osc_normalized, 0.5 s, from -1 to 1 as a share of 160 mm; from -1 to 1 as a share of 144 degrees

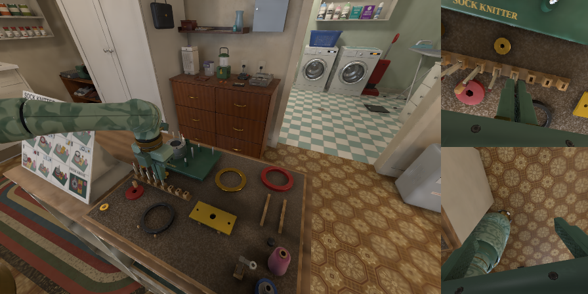R 402 -363 232, -1 0 -100, 0 -100 0, 110. L 455 363 75, 0 0 -100, 0 -100 0, 3. Base. Camera 197 36 470, 73 33 -60, 41 -91 0

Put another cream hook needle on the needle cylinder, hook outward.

[0.000, 0.000, 0.000, 0.000, 0.000, 0.000, -1.00, 0.033, 0.020, 0.234, -0.001, 0.000, -0.024, 1.00, 0.000, 0.000, 0.000]
